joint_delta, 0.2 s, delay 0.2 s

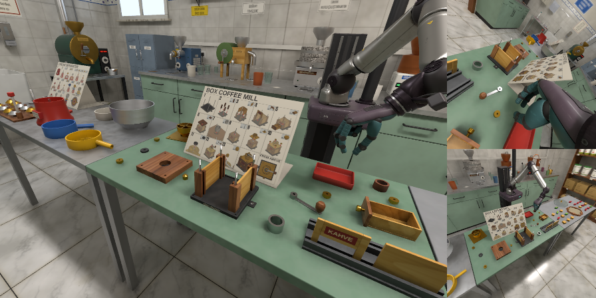R joints -44 44 -42 89 -13 63 106, 549 8 177, 0 -6 -100, -1 -100 6, 16, tips 15 31 124, 24 62 125, 7 62 126, -10 40 66, -21 39 59. Torso joints 667. Base. Camera 1162 -147 419, -84 -31 -45, -36 93 4

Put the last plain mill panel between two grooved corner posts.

R500500500500500500500501t500499500i500500500m500500500l500499499 B493514505
